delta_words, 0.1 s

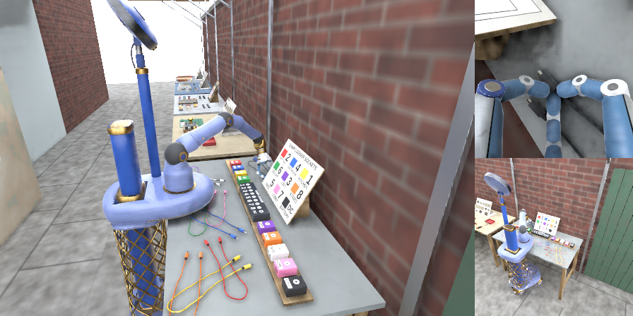R 176 764 1541, 22 83 -52, -33 56 76, 8, tips 0 -15 131, 12 6 131, -7 3 132. Base. Camera 1618, -1 38 92, 100 2 0

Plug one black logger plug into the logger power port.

R up 25 tipaway 0 close 8t500502499i495498497m506497496 B500500500
